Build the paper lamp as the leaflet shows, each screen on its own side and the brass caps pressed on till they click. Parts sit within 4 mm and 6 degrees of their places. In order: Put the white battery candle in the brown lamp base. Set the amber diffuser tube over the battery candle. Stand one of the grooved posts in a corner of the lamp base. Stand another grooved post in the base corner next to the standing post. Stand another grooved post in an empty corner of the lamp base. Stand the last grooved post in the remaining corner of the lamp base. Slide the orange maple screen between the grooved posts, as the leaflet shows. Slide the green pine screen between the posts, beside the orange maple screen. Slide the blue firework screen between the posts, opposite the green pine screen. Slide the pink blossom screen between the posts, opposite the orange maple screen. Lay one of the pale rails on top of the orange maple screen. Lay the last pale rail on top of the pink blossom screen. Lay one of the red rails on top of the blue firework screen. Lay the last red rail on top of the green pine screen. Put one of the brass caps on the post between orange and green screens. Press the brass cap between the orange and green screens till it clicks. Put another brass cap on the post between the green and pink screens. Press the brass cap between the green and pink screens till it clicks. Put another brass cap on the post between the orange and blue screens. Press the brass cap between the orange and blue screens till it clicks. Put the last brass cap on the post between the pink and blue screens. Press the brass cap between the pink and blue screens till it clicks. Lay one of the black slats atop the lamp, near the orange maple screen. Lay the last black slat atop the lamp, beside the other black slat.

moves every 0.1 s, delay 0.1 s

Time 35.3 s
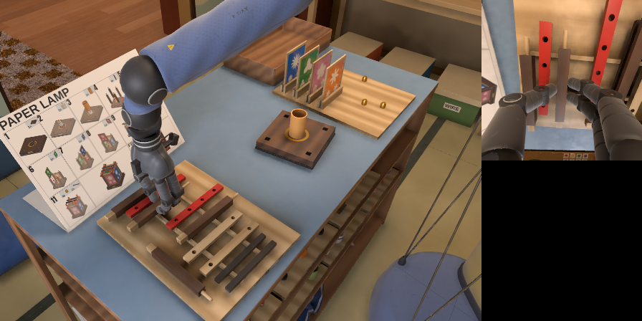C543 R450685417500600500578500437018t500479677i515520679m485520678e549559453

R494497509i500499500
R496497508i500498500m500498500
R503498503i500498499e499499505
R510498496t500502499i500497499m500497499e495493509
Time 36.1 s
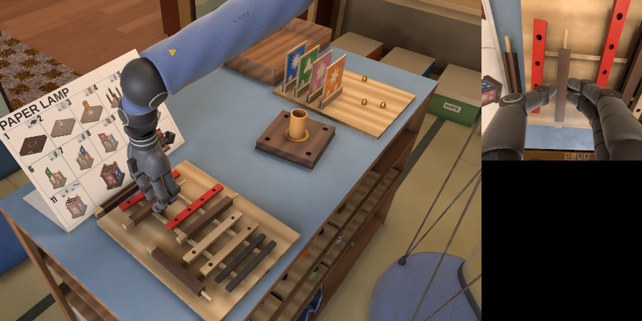C543 R448684418499600501578501437017t500479677i515519678m485519678e549559453

R512489497499500501500t500495499i500505499m500505499e491491527
R507483501497500503500t500495499i500506499m500506499
R503483503493500505500t500496500i500504500
R503488502490500507500m500502501e490487559
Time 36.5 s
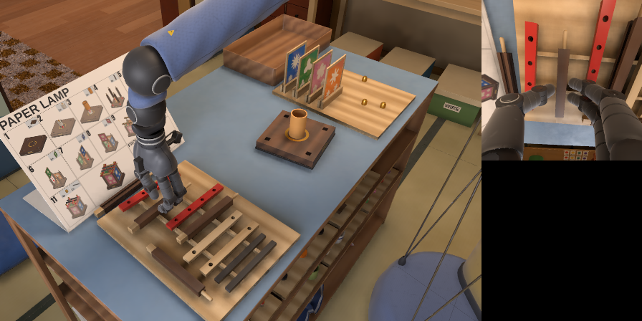C543 R452681416496600499578502437025t500475676i515523677m485523677e543553468

R503491501490500507500t500500501e494490552
R503492499491500506500
R503496499494500503500
hold
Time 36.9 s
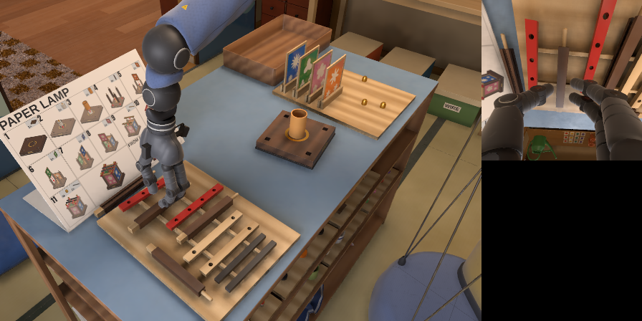C543 R453678416487598487578502437028t500474677i515525677m485525678e540547492

R501499499
hold
hold
R501500500
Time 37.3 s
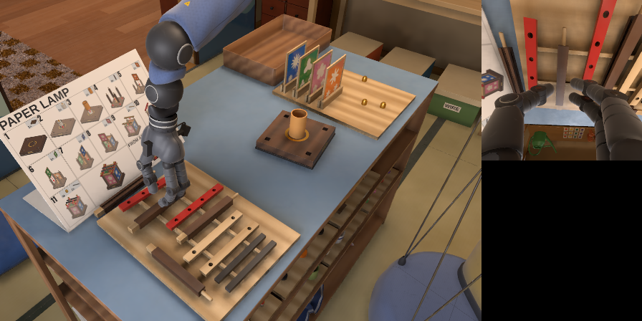C543 R453677416486598485577501437028t500474677i515525678m485525678e540547495

R500507500500500501500
R500514500
R500517500
R501515500
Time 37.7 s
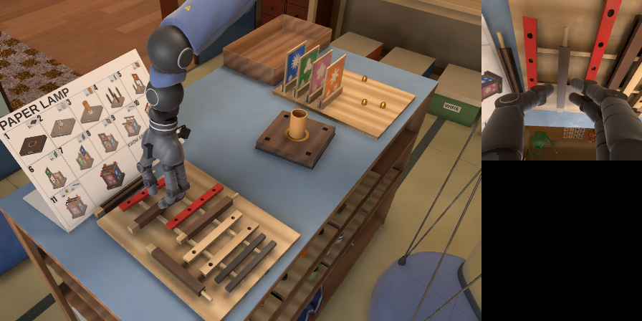C543 R452681417486598485577501437028t500474677i515525678m485525678e541550494

R501512500
R502511500
hold
R501501499
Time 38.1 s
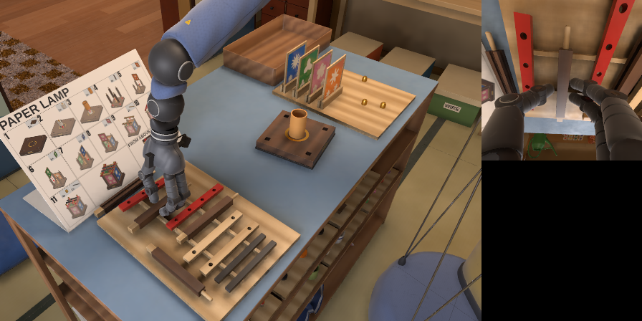C543 R452687417486598485578501437028t500474677i515525678m485525678e542554492

hold
Rt500505500i500497501m500495500
Ri500496501m500494500
Rt500505500
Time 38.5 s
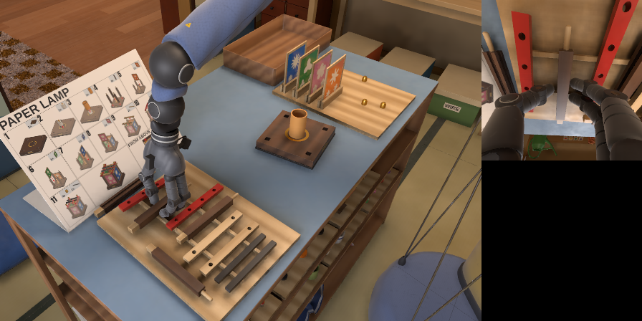C543 R452688417486598485577501437026t500475677i515524678m485524678e542554492

Rt500505500i500494500m500494500
Rt500505500i500494500m500494500
Rt500500499i500498500m500499500
Rt500512495i500491496m500491496
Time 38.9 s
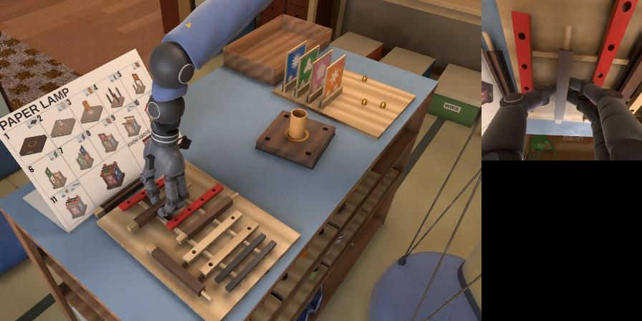C543 R452688417486598485578502437017t500480677i515520679m485519679e542554492

Rt500523489i500483492m500482492
R501498499t500532484i500476489m500475488
R502491499i500477490
R502484499
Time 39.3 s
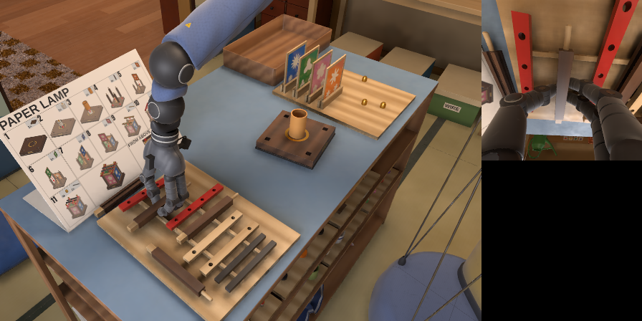C543 R452688417486598485577501437013t500482676i515518678m485517678e542554491

R501479500t500529485
R502478500
R501479500
R501483499
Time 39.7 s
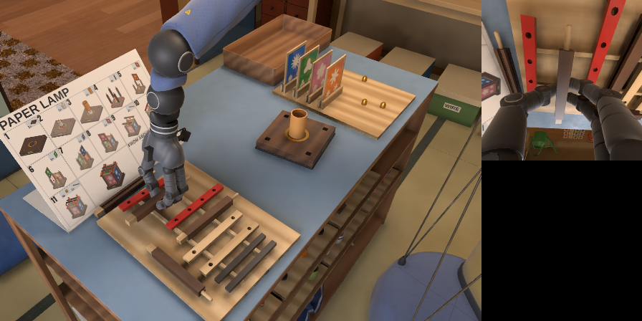C543 R452681417485598485577502437013t500482676i515518678m485517678e541550495

R502491498
hold
hold
R501498500
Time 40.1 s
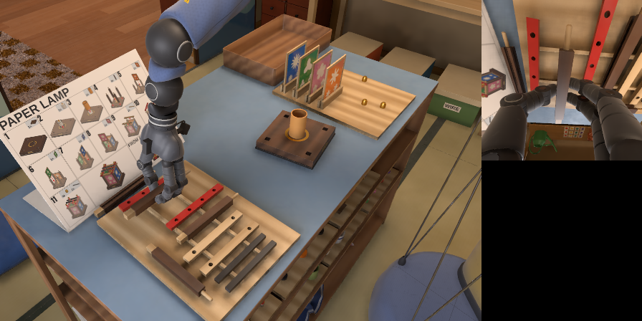C543 R452677417485598485577502437013t500482676i515518678m485517678e540547496

hold
hold
R509493494498502498500
R516487488496504495500
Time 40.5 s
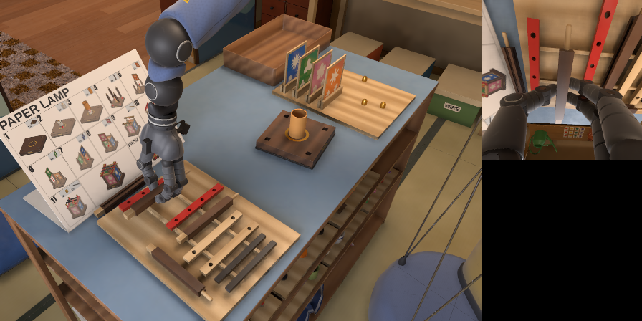C543 R452676417486598484577501437013t500482676i515518678m485517678e540547496

R521483488495507491500
R522482492495509489500e500499501
R523484497494511487500e499500503
R522485500494511486500e501504505
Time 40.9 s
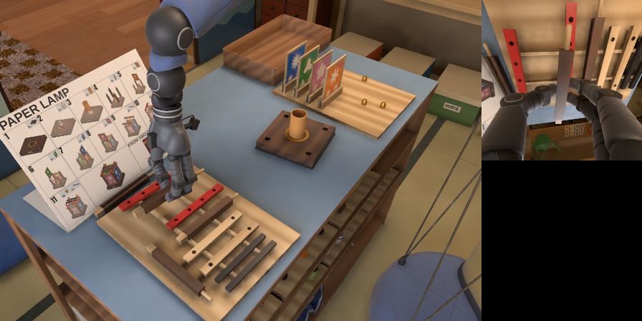C543 R462669412498597477567484427013t500482676i515518678m485517678e540546501

R521487504494511485500e501507504
R520489506495511484500
R519491508496511484500
R518492509496511484500
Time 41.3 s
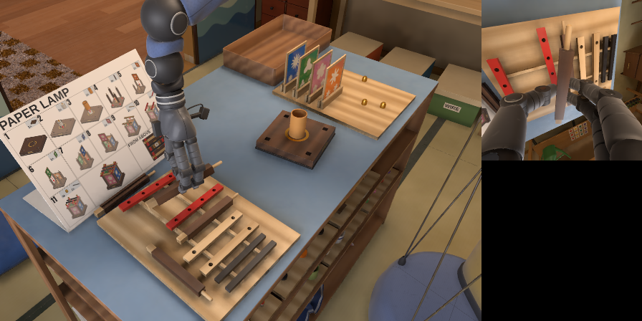C543 R470665414512595470551468420013t500482676i515518678m485517678e541547505

R518492511497510484500
R517492513497510484500
R517494514498510483500e501504494
R517495516498510483500e498499493
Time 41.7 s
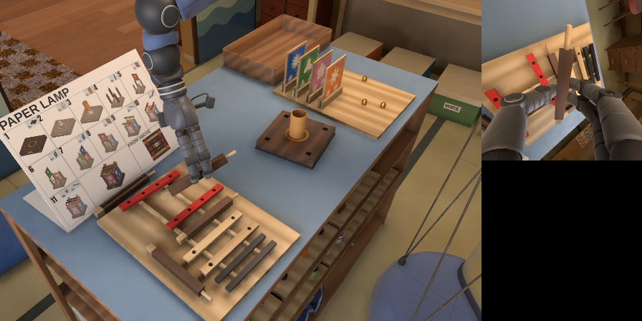C543 R477662419527589462530455416013t500482676i515518678m485517678e542550508

R517495516499509483500e498497489
R517495517500509483500e498498487
R517496517500508482500e499498481
R517495518500508482500e497497480
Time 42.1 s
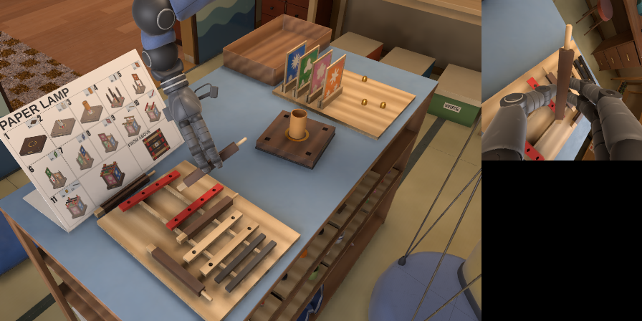C543 R484660426542580456506450414013t500482676i515518678m485517678e542549509

R516496518501508482500e498497476
R517497519502507482500e497497472
R518498520502507482500e497499470
R518497521503506482500e498497469
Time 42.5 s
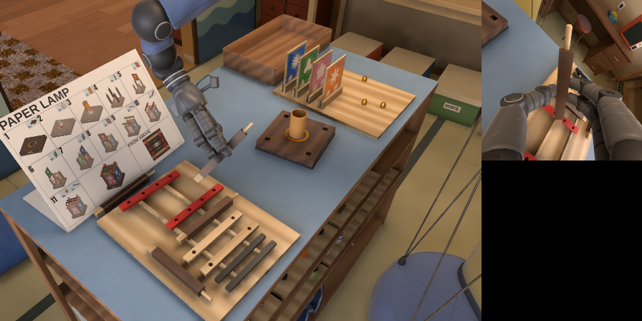C543 R490659434555568452483452414013t500482676i515518678m485517678e541547505

R518497521503506482500e498497472
R518498522504505482500e498497478
R519499524504505482500e499499489
R519499525504504482500e500501498
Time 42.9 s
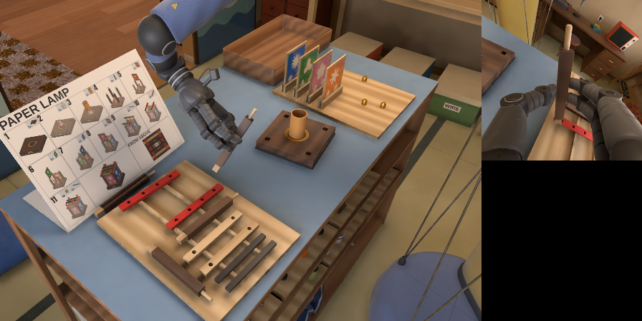C543 R496658443566554449464463414013t500482676i515518678m485517678e540545499

R518499527504504482500e501503510
R518499528504503482500e501502524
R518499529505503483500e505504536
R518499529505503484500e507508539
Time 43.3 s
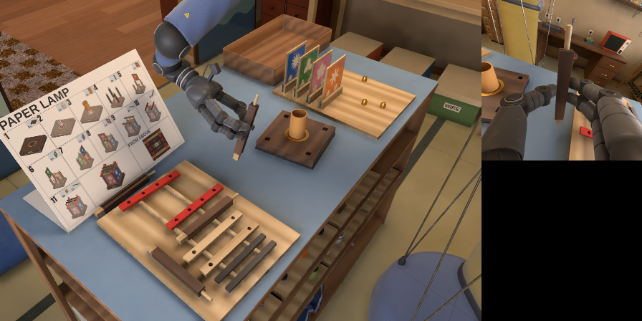C543 R503657455576538448452479415013t500482676i515518678m485517678e540543506

R520500534504502485500e509513541
R522502539504502486500e511517542
R522504541503502490500e514516546
R521504540e515513546
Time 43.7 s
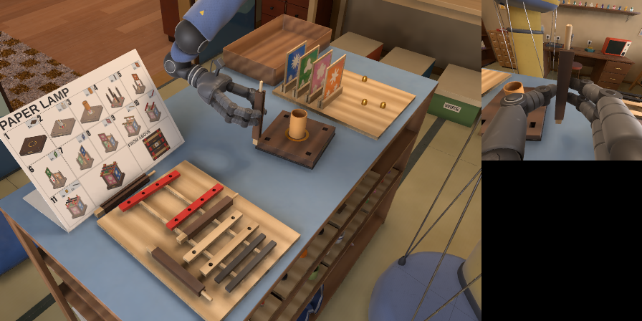C543 R512658471582525448448496415013t500482676i515518678m485517678e544545523

R517506532e514514537
R511507522e511517523
R506505510e507516510
hold
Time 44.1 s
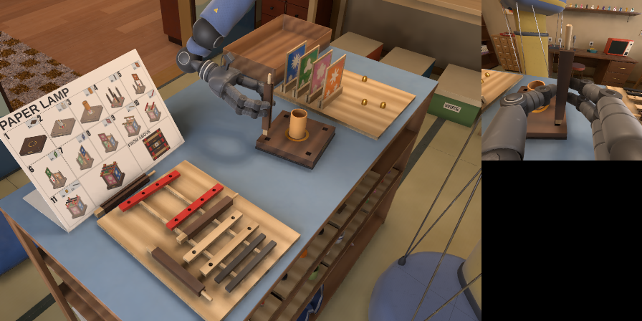C543 R518661483582523448447498415013t500482676i515518678m485517678e549547539

hold
R501499499
hold
hold
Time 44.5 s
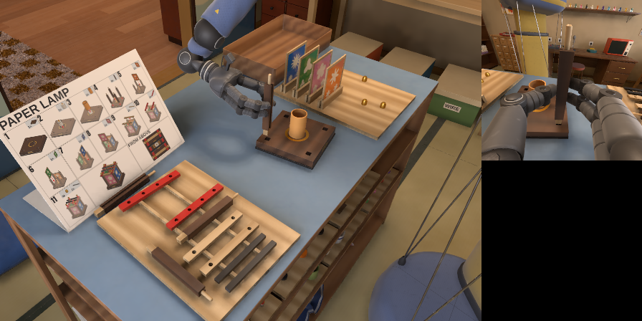C543 R518662484582523448447497415013t500482676i515518678m485517678e549548540

hold
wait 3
R501498498
hold
hold
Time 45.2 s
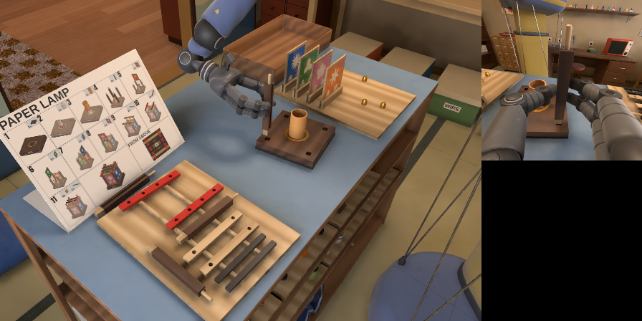C543 R518662484582523448447497415013t500482676i515518678m485517678e549548540

R501498499
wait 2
R503502498
R505506496t500528486m500475488
R505506496500501500500
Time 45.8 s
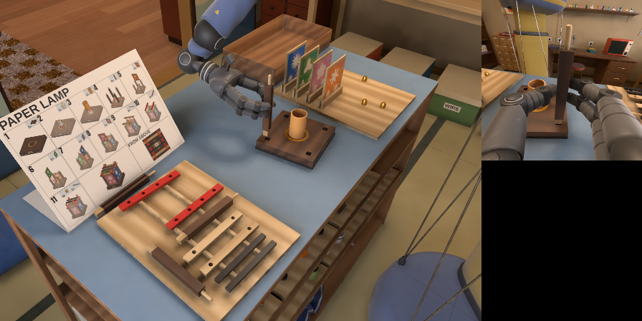C543 R518663483582523448447497415013t500482676i515518678m485517678e549548540

hold
hold
hold
hold
R502502500499499500500
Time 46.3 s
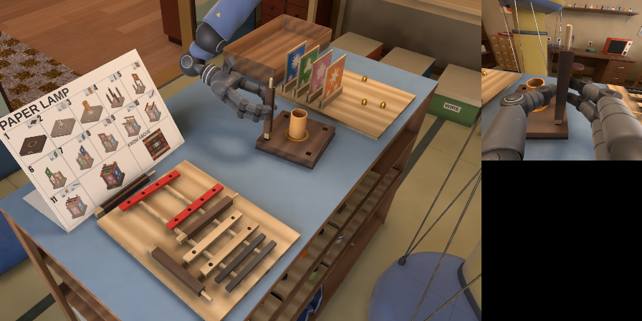C543 R519664482581523447446497416013t500482676i515518678m485517678e550550540

R502506500
R502509499
R502510499
R502511499
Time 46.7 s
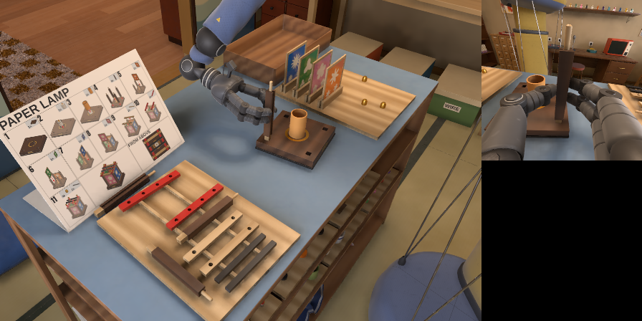C543 R519667483582522447447496415013t500482676i515518678m485517678e550553539

R502510499
R501506499
R501501499
hold
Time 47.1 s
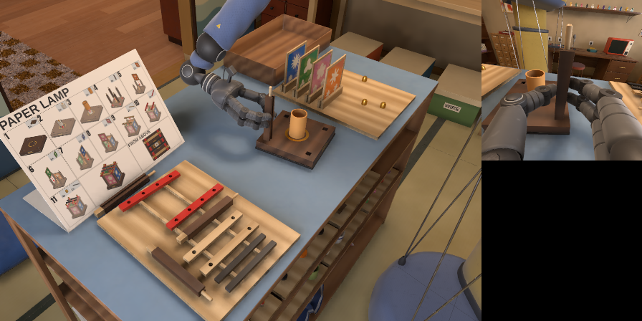C543 R519671483582522447447496415013t500482676i515518678m485517678e550557537

hold
Rt500522490i500482493m500481492
Rt500508497i500494498m500493498
Rt500499500i500501500m500501500
Rt500498500i500502500m500502500
Rt500497500i500503500m500503500
